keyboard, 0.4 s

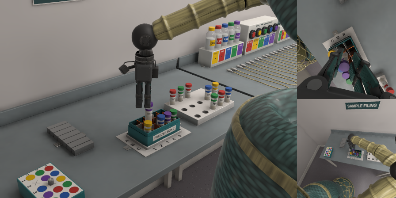R -5 512 1021, 0 100 -1, 4 1 100, 27. Base. Camera 669, 1 44 90, 100 -3 0

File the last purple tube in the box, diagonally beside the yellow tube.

> f41 w1 x6
